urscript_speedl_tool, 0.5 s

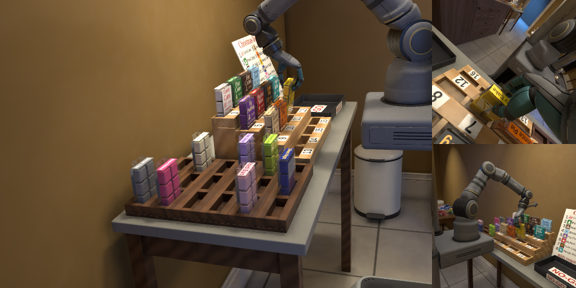R 198 297 1369, -9 99 13, 93 13 -36, 19, tips 13 23 104, 19 55 105, 4 55 105. Base. Camera 1259, -3 32 95, 100 10 0

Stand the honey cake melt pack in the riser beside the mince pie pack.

speedl(in_tool([0.001, 0.000, 0.024, -0.11, -0.04, 0.04]), a=5)
rq_move(243)
set_thumb([0.000, 0.000, 0.000])
set_index([0.000, 0.000, 0.000])
set_middle([0.000, 0.000, 0.000])
set_base([0.000, 0.000, 0.000])
